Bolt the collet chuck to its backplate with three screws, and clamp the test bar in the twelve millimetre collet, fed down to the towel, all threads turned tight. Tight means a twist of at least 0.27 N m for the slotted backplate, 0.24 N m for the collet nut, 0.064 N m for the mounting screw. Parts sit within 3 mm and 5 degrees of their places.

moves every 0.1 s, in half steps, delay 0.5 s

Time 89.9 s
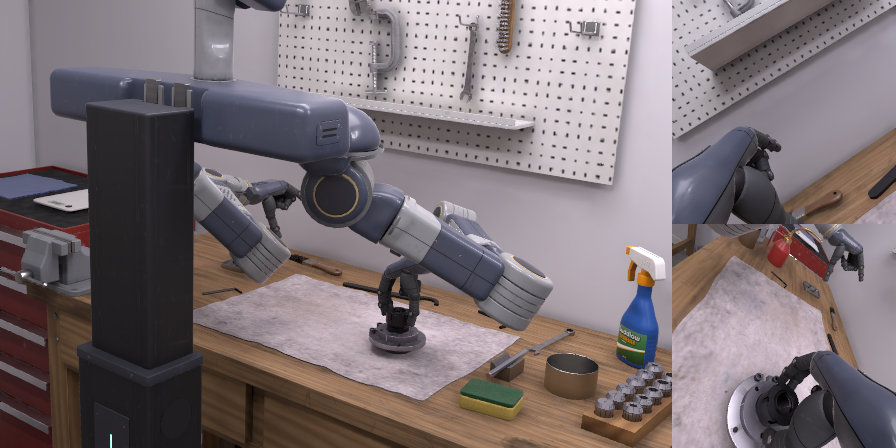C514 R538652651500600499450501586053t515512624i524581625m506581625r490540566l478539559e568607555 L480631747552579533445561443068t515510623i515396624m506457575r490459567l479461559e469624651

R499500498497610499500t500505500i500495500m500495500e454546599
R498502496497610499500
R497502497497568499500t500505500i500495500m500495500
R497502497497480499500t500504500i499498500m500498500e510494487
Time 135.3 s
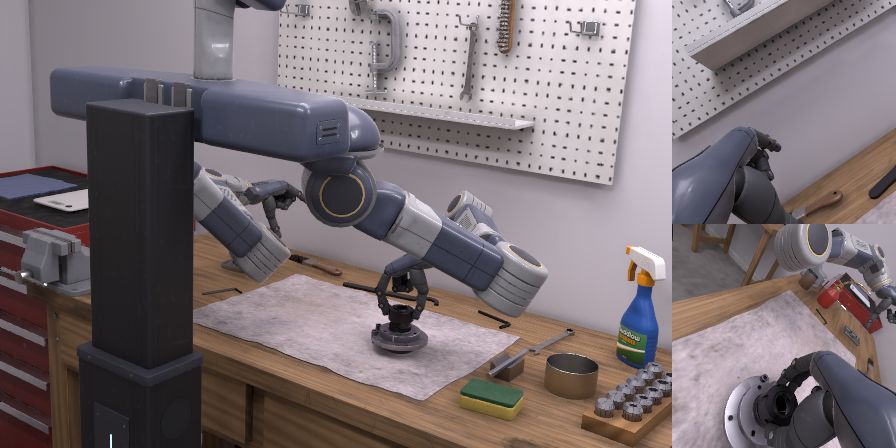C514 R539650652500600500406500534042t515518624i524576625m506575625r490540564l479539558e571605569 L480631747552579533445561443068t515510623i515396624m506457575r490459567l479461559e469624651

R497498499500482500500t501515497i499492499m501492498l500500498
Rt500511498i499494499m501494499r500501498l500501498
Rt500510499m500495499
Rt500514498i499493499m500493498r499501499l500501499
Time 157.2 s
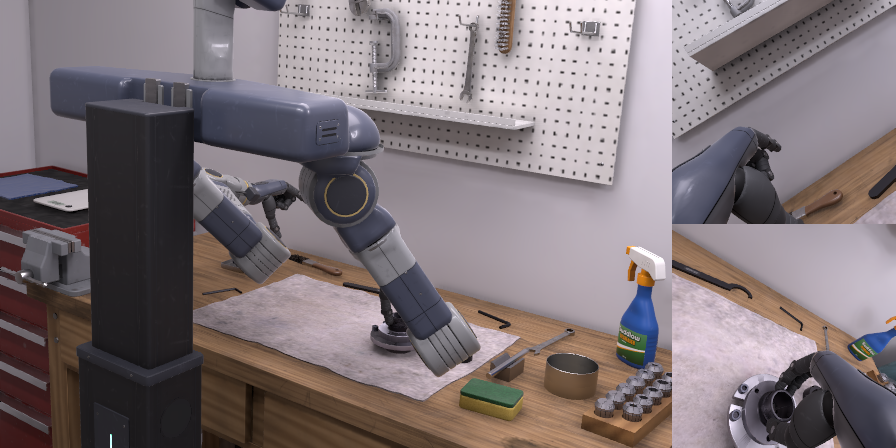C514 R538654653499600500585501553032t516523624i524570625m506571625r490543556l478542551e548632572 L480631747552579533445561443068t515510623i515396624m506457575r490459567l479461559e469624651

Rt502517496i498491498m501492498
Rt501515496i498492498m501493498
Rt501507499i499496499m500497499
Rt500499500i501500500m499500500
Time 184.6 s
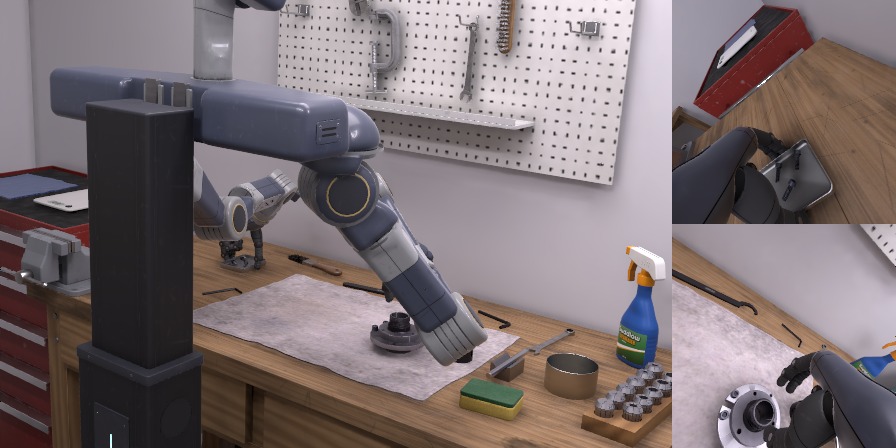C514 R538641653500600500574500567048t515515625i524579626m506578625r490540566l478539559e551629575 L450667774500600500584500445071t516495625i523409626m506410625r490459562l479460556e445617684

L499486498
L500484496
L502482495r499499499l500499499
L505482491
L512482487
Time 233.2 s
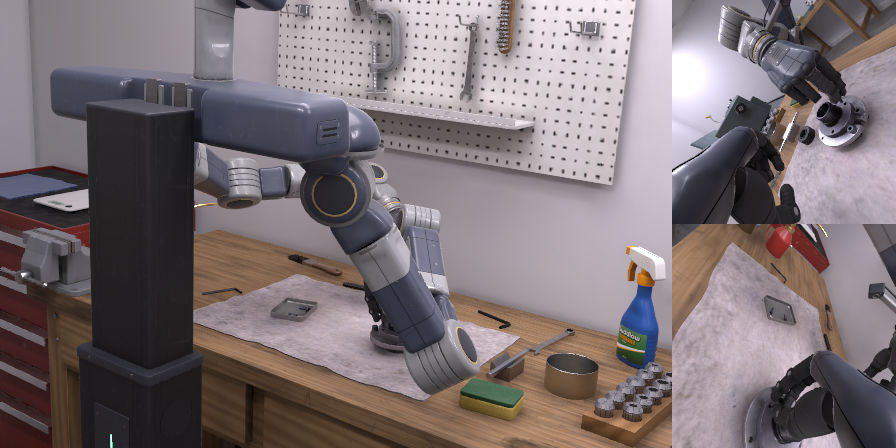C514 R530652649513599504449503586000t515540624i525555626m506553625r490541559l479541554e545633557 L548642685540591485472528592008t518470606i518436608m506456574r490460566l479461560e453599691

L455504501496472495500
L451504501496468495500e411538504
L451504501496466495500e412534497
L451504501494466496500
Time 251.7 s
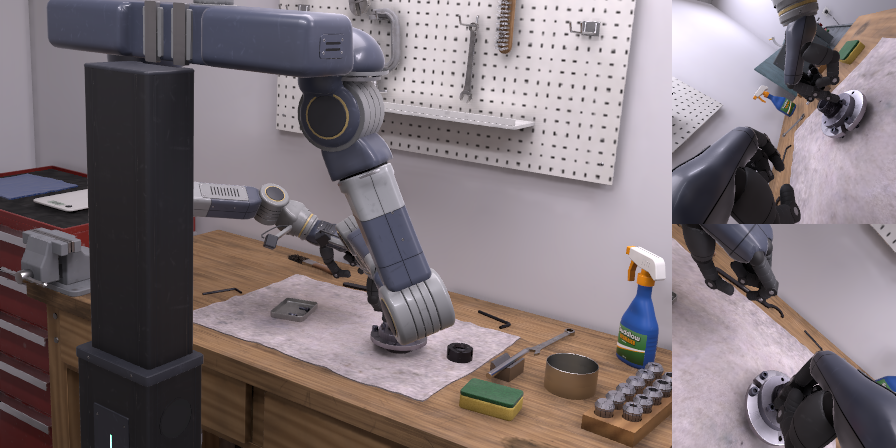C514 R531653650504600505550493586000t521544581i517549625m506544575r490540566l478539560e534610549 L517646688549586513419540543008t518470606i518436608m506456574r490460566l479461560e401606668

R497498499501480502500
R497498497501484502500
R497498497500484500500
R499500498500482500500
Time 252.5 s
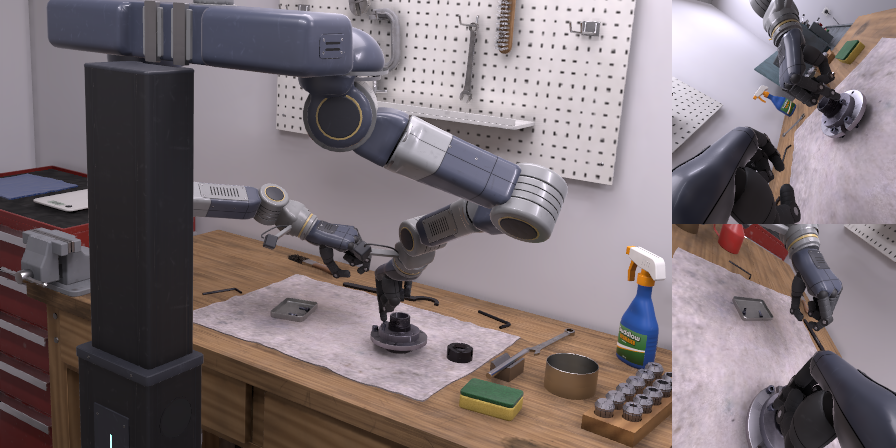C514 R531652650498600506472494596000t521544581i517548625m506544575r490540566l478539560e572572558 L517646688549586513419540543008t518470606i518436608m506456574r490460566l479461560e401606668

R497500499500484500500
R501498502502484499500e485424595
R501496502502484499500e485456560
R497498499500480500500e490476534
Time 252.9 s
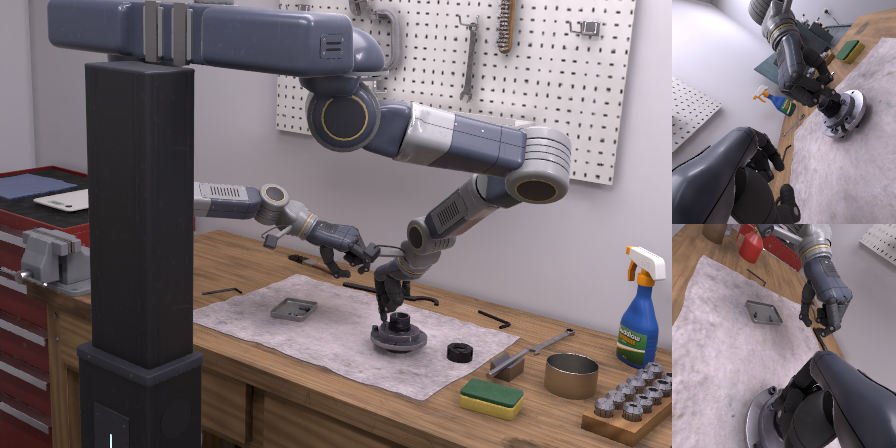C514 R531653650497600506460494591000t521544581i517548625m506544575r490540566l478539560e577560568 L518646688549586513419540543008t518470606i518436608m506456574r490460566l479461560e401606668

R497498497498474501500e492486527
R498500496498470501500e492496523
R498502496500468500500
R499500498500468500500e491496525
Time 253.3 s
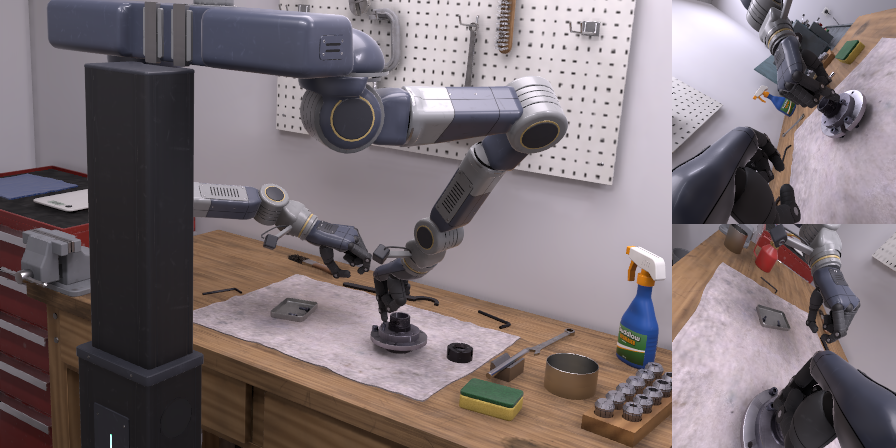C514 R531653650497600506449493586000t521544581i517548625m506544575r490540566l478539560e576544585 L517646688549586513419540543008t518470606i518436608m506456574r490460566l479461560e400606668

R498498501500468500500e492502523
R497500499500470500500
R497500499500456500500e488508529
R496498502500422500500e485528536
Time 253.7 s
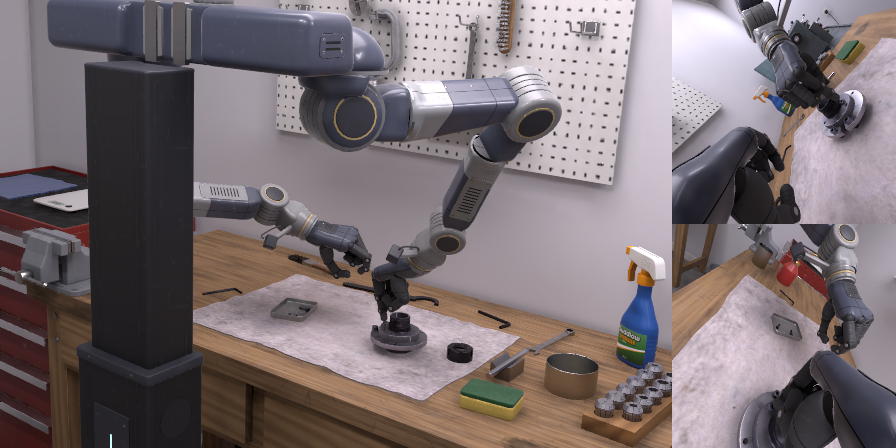C514 R531653650495600505430493571000t521544581i517548625m506544575r490540566l478539560e574540592 L517646688549586513419540543008t518470606i518436608m506456574r490460566l479461560e400606668

R497498503500398500500e480554541 Le500502504
R498498501500388500500e474572543
R497500499499386498500e462578554
R497500499499386498500e447564567
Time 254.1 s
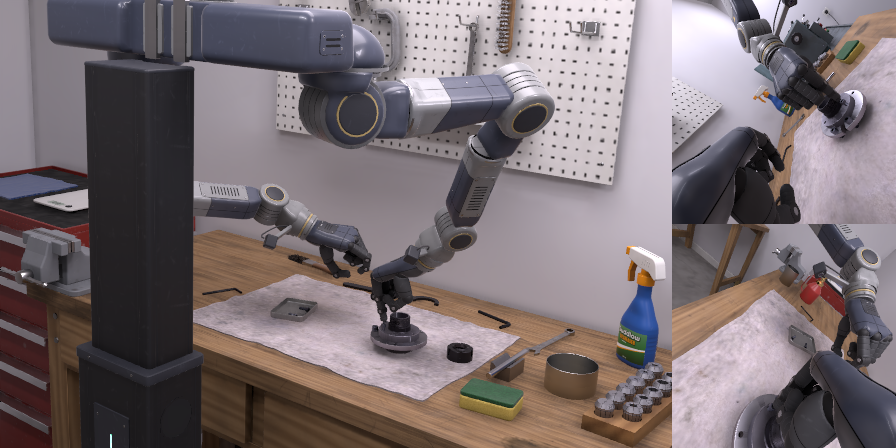C514 R531653650494600504416493554000t521544581i517548625m506544575r490540566l478539560e573540596 L517646688549586513419540543008t518470606i518436608m506456574r490460566l479461560e401605667

R495500498497388499500
R493500499499386498500
R493498499500404500500
R494498500498448501500
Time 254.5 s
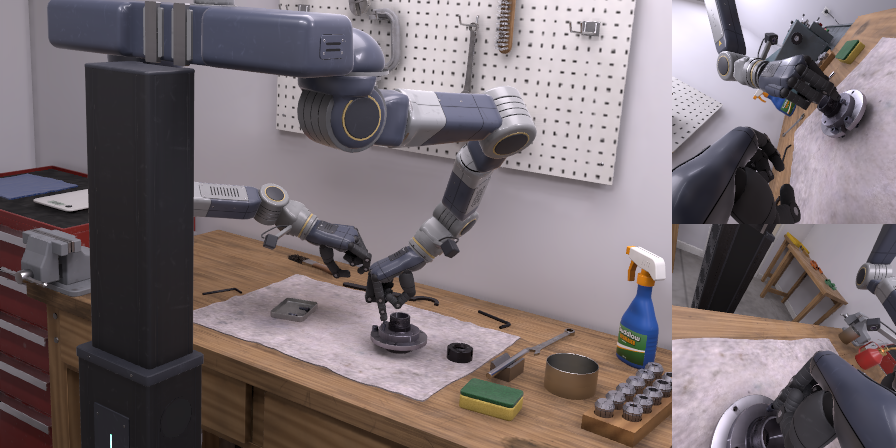C514 R531652651493600499402493479000t521544581i517548625m506544575r490540566l478539560e569550603 L517646688549586513419540543008t518470606i518436608m506456574r490460566l479461560e400606668

hold
R500500496
hold
R498502496
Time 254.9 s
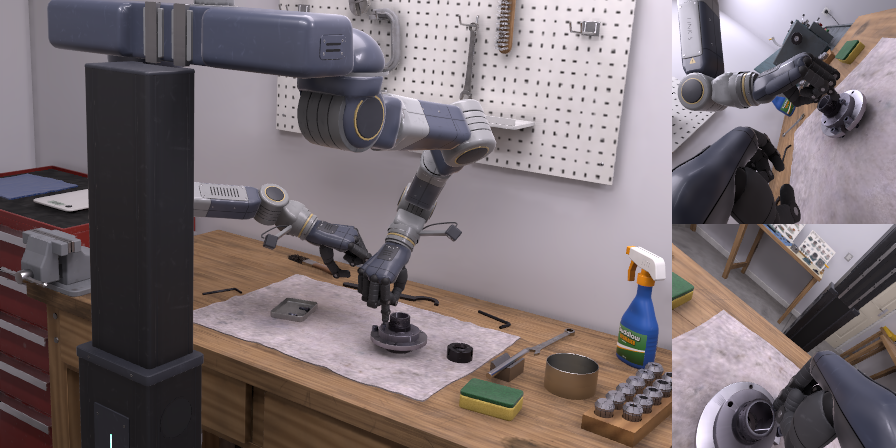C514 R530653651497600494451494413000t521544581i517548625m506544575r490540566l478539560e556557619 L517646688549586513419540543008t518470606i518436608m506456574r490460566l479461560e400606668

R496510495503500501500
R496516495
R498516494e497518497
R500514494500518500500e511530480
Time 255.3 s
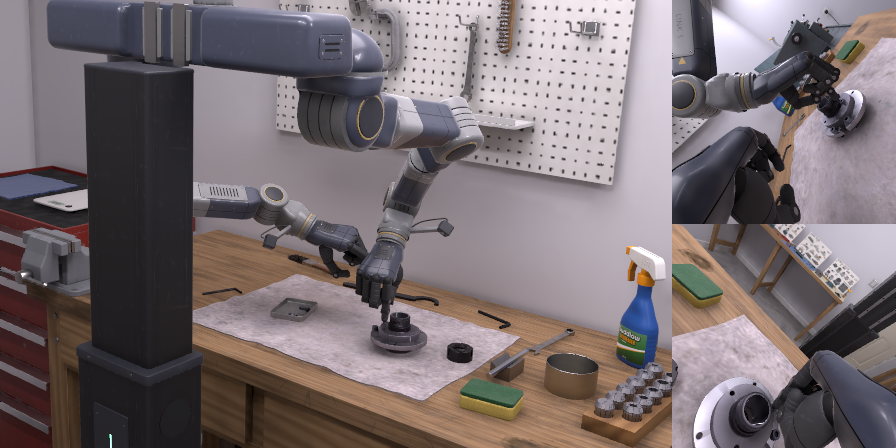C514 R530652650498600493463493407000t521544581i517548625m506544575r490540566l478539560e551557623 L517646688549586513419540543008t518470606i518436608m506456574r490460566l479461560e400606668

R501512497500564500500e538532450
R504512498503600501500i499502501e560524430
R506512500503614501500i499504501e568516412
R506512500500618500500
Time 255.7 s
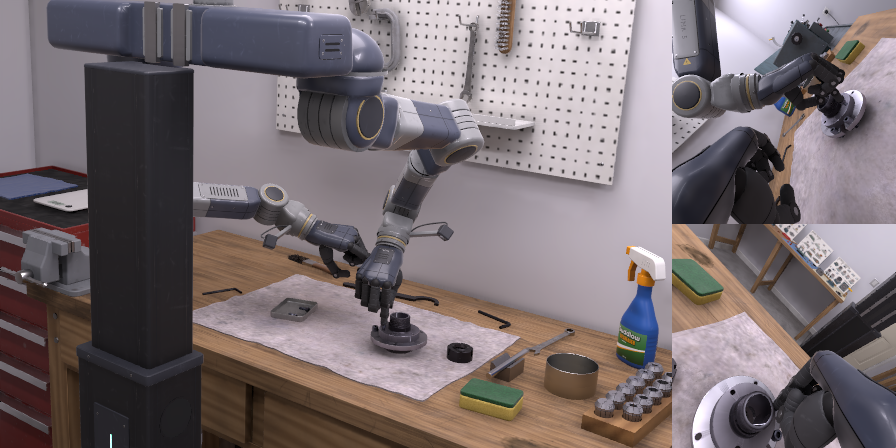C514 R530654650497600494463493407000t521544581i518547624m506544575r490540566l478539560e551558623 L517646688549586513419540543008t518470606i518436608m506456574r490460566l479461560e400606668

R506512498500618500500
R505510496502618499500i499503501
R505510496502618499500
R507512495500612500500i499504501
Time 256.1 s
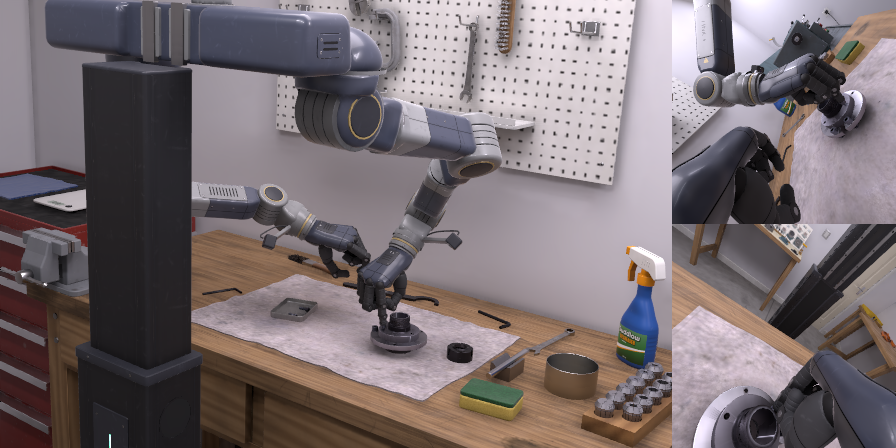C514 R529655650494600497415493448000t521544581i518546624m506544575r490540566l478539560e563562608 L517646688549586513419540543008t518470606i518436608m506456574r490460566l479461560e401606668

R507512495500602500500
R503510497500594500500i499505501
R500510496500590500500i499504501
R500510496500590500500e490450567
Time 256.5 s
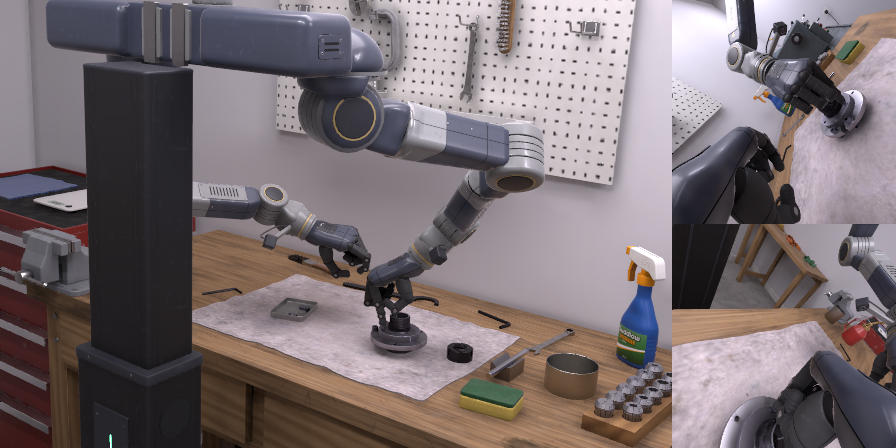C514 R530655651494600503406494533000t521544580i518546624m506544575r490540566l478539560e575561584 L517646688549586513419540543008t518470606i518436608m506456574r490460566l479461560e401606668

R503508497502594499500e488498546
R504508494502604499500e494562500
R503508490499612498500i498508503e490618470
R502508488496616500500i498509503e471636486
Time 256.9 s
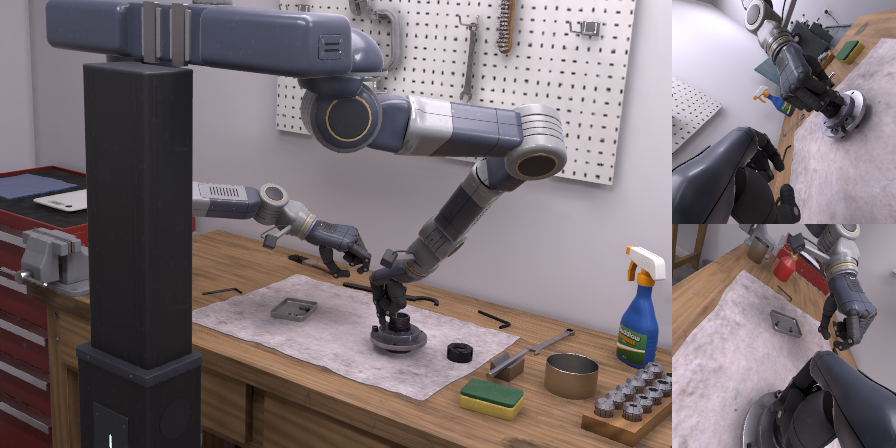C514 R530655651496600506445493583000t521544581i517546624m506544575r490540566l478539560e577553579 L517646688549586513419540543008t518470606i518436608m506456574r490460566l479461560e401606668

R501508491496616500500i498507502e450634514
R500510496497616499500i498507502e430628530
R498508494497606499500i499506502e427606534
R494496490497564499500i499505501
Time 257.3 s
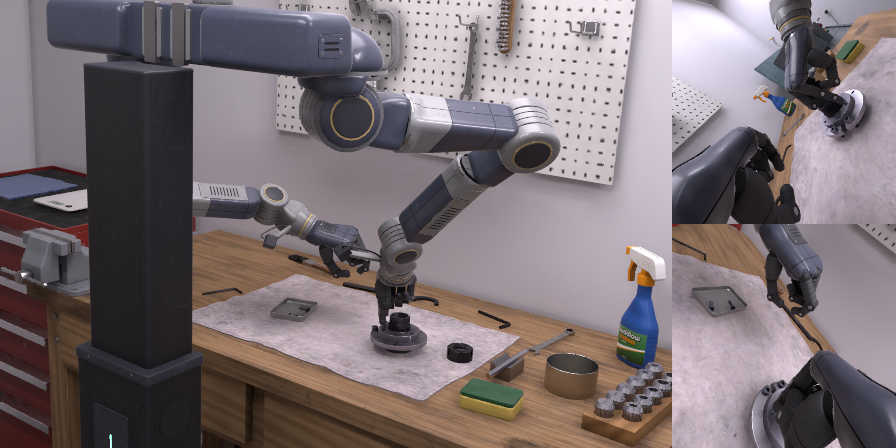C514 R531655651501600509516491598000t521544580i518544623m506544575r490540566l478539560e575552587 L517646688549586513419540543008t518470606i518436608m506456574r490460566l479461560e401606668

R496486491497512499500i499506502
R500486496500454500500i499506502
R503492497500410500500i500498500e563408470
R502498495500392500500i501495499e567382468
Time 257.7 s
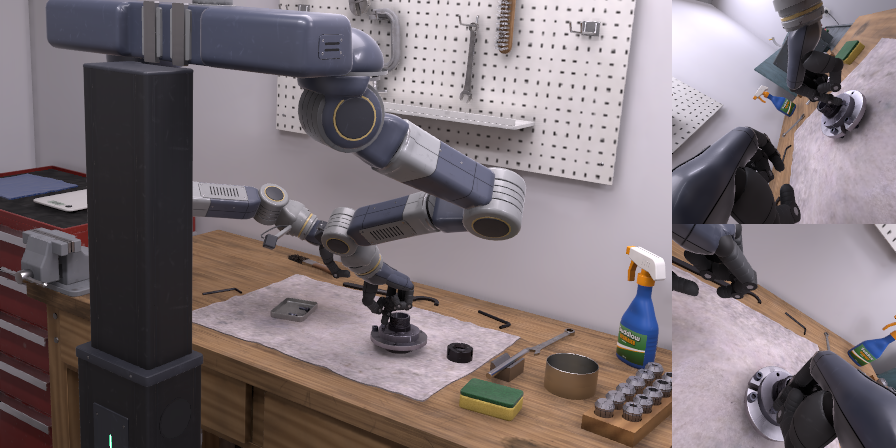C514 R531655650505600504585493552000t521544581i517547624m506544575r490540566l478539560e566580587 L517646688549586513419540543008t518470606i518436608m506456574r490460566l479461560e401606668

R502500495500388500500i500497499
R500500496500390500500i500497499e539416437
R499498498500394500500i500499500
R500496500501394502500
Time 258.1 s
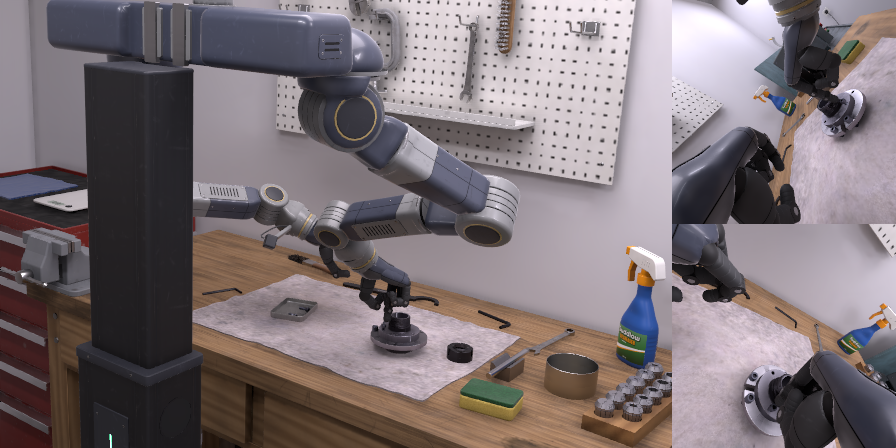C514 R530653650505600504581494558000t521544581i516554626m506544575r490540566l478539560e564583588 L517646688549586513419540543008t518470606i518436608m506456574r490460566l479461560e400606668

R500496500501392502500
R500498500501392502500
R501498502500390500500e490480549 Le503500501
R501498502500388500500
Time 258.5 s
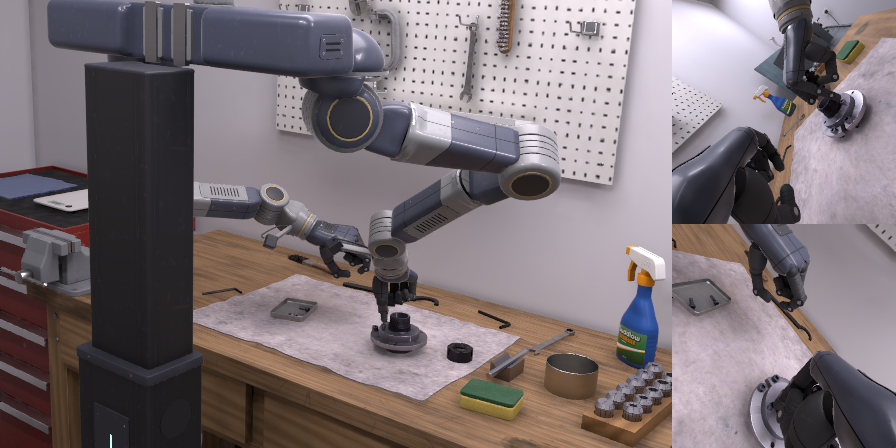C514 R531653649502600506512494599000t521544581i517548624m506544575r490540566l478539560e576561579 L517646688549586513419540543008t518470606i518436608m506456574r490460566l479461560e400606668

R498498501498388501500e480536558
R496498502498390501500e476558553
R500500500498390501500
R498500501498390501500e447534597
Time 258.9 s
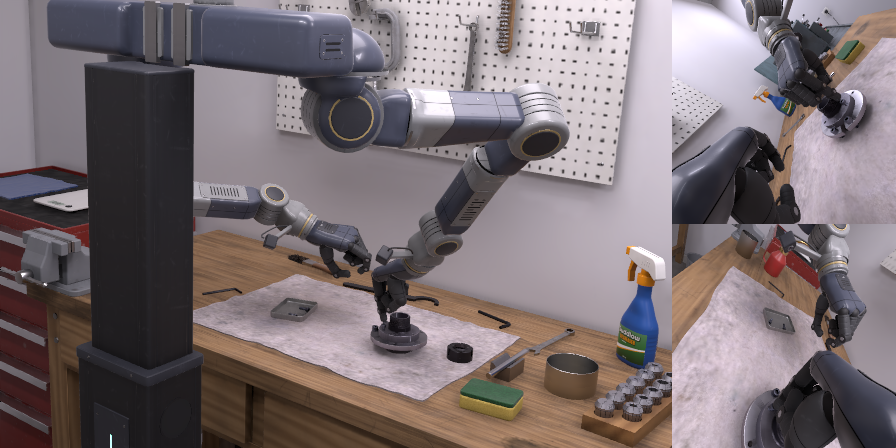C514 R531653650497600506436493577000t521544581i517548625m506544575r490540566l478539560e577546583 L517646688549586513419540543008t518470606i518436608m506456574r490460566l479461560e400606668

R494498502499388498500e440530591
R494498500499388498500
R493498499500394500500
R495498498500432500500
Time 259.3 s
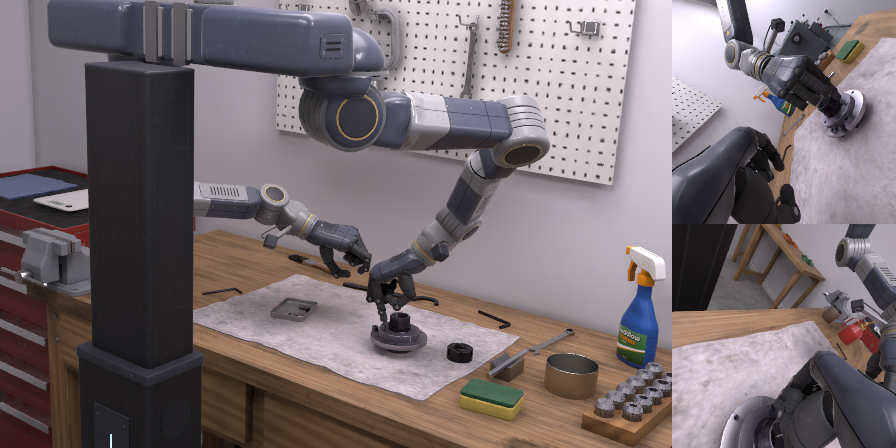C514 R531653650494600501400493503000t521544581i517548625m506544575r490540566l478539560e573552594 L517646688549586513419540543008t518470606i518436608m506456574r490460566l479461560e400606668

R497498499499476498500
hold
R501500497500500500500
hold
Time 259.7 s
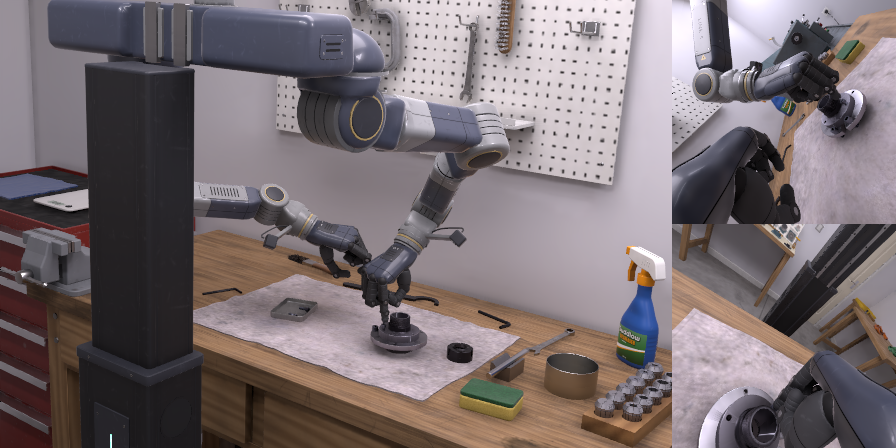C514 R531653650495600496431494428000t521544581i517548625m506544575r490540566l478539560e561557613 L517646688549586513419540543008t518470606i518436608m506456574r490460566l479461560e400606668

R497500499
R497506497498500501500
R497514497
R497516497
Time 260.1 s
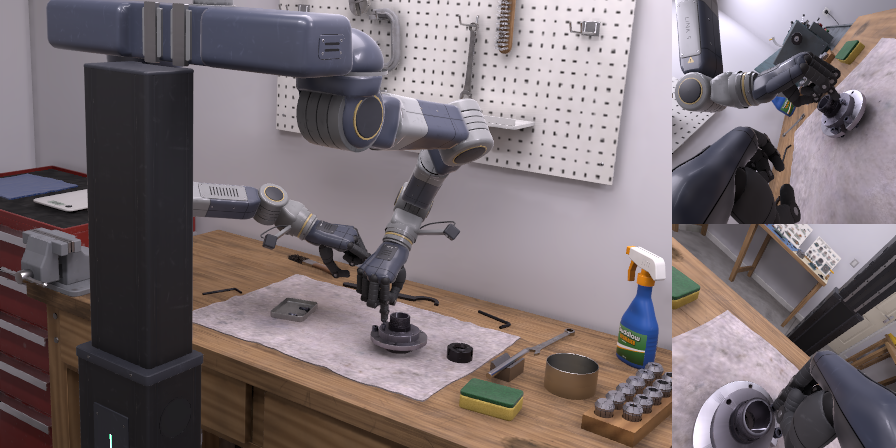C514 R530653650496600495447494415000t521544581i517548625m506544575r490540566l478539560e555557619 L517646688549586513419540543008t518470606i518436608m506456574r490460566l479461560e400606668

R498514496499504498500e495520498
R499514498501544497500e525528466
R502514499502590499500i500501500
R506512500503612501500
